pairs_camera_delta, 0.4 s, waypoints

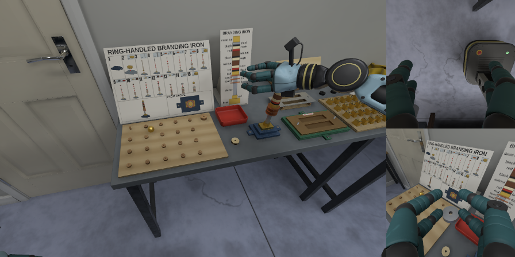R 164 -152 517, -73 -19 65, 63 -55 55, 23, tips 19 -20 131, 19 20 131, -19 21 131, -19 -21 131. L -403 337 389, 0 71 71, 98 -15 15, 112, tips 19 66 131, 19 -66 131, -19 -66 131, -19 66 131. Base. Head -12 45. Camera 1302, 0 -71 -71

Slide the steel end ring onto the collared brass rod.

R: position x=+79 y=-44 z=-15 rotation rx=+0.2 ry=+12.8 rz=+13.2 grip=-1 thumb thumb_x=+0 thumb_y=+0 thumb_z=+0 index index_x=+0 index_y=+0 index_z=+0 middle middle_x=+0 middle_y=-7 middle_z=-3 ring ring_x=+0 ring_y=+7 ring_z=-2 | L: position x=+0 y=+0 z=+0 rotation rx=+0.1 ry=+0.0 rz=+0.0 | base forward=+0 left=+0 turn_left=+0.0
